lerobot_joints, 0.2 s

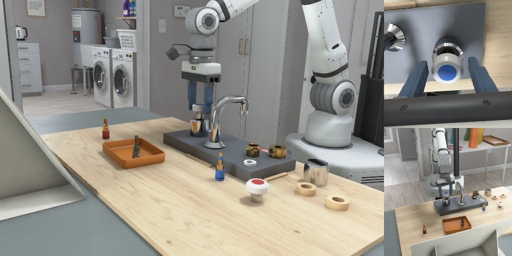R joints -13 17 104 0 59 -12, 534 114 920, -1 1 -100, 42 -91 -1, 56. Torso joints 359. Camera 765 1055 1117, -21 -94 -26, -98 21 3
{"j1.pos": -13.4, "j2.pos": 16.9, "j3.pos": 104.1, "j4.pos": 0.5, "j5.pos": 59.2, "j6.pos": -11.9, "grip.pos": 51, "t1.pos": 359.2}

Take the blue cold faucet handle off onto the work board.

{"j1.pos": -13.3, "j2.pos": 16.9, "j3.pos": 104.1, "j4.pos": 0.5, "j5.pos": 59.3, "j6.pos": -11.9, "grip.pos": 19, "t1.pos": 359.2}
